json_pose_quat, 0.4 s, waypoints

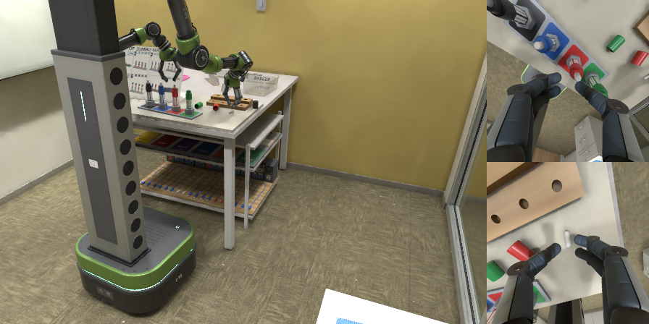R 543 -232 818, 0 0 -100, -23 -97 0, 20, tips 0 -19 146, 12 18 147, -12 18 147. L 392 35 945, 0 0 -100, 57 -82 0, 20, tips 0 20 146, 12 -18 147, -12 -18 147. Base. Camera -1124 -1146 1437, 80 40 -45, 46 -89 2
{"right": {"position": [0.543, -0.232, 0.818], "rotation": [0.000, 0.993, -0.115, 0.001], "gripper": 0.020, "thumb": [0.000, -0.019, 0.146], "index": [0.012, 0.018, 0.147], "middle": [-0.012, 0.018, 0.147]}, "left": {"position": [0.392, 0.035, 0.945], "rotation": [0.001, 0.954, 0.298, 0.000], "gripper": 0.020, "thumb": [0.000, 0.020, 0.146], "index": [0.012, -0.018, 0.147], "middle": [-0.012, -0.018, 0.147]}, "base": [0.000, 0.000, 0.000]}

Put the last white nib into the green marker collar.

{"right": {"position": [0.543, -0.231, 0.780], "thumb": [0.000, -0.020, 0.145]}, "left": {"position": [0.392, 0.035, 0.944], "gripper": 0.021}}
